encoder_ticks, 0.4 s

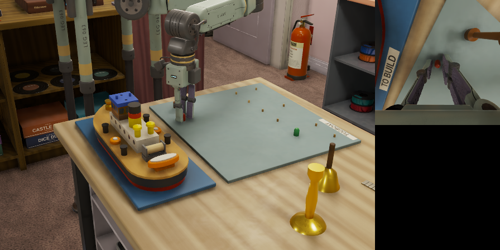R joints -55 94 89 126 87 88 83, 610 -54 31, 0 0 -100, -44 90 0, 23. Torso joints 584. Base. Camera 1593 -656 587, -75 47 -46, 53 85 0
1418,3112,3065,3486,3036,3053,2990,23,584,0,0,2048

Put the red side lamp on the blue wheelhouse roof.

1418,3112,3065,3486,3036,3053,2990,6,584,0,0,2048
